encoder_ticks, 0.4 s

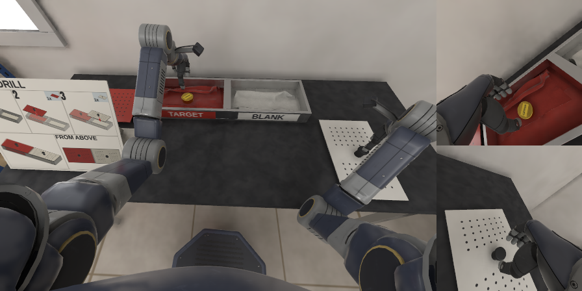R joints 20 31 15 102 -14 -95 4, 464 -463 84, 0 0 -100, 69 -72 0, 46, tips 15 16 124, 21 78 125, 4 77 125, -13 78 122, -27 79 109. L joints 2 55 -4 66 3 -85 3, 676 187 124, 0 -1 -100, -100 0 0, 58, tips 15 -11 124, 21 -83 126, 4 -84 125, -13 -84 122, -27 -86 109. Torso joints 525. Base. Head 5 57. Camera 103 6 573, 53 5 -84, 9 -100 0
2278,2404,2219,3205,1890,970,2099,46,15,16,124,21,78,125,4,77,125,-13,78,122,-27,79,109,2067,2678,2004,2802,2082,1085,2077,58,15,-11,124,21,-83,126,4,-84,125,-13,-84,122,-27,-86,109,525,0,0,2048,2105,2701

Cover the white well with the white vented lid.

2269,2329,2226,3179,1902,1067,2123,46,15,16,124,21,78,125,4,78,125,-13,78,122,-27,80,109,2067,2678,2004,2802,2082,1085,2077,58,15,-10,124,21,-83,126,4,-84,125,-13,-84,122,-27,-85,109,525,0,0,2048,2105,2701
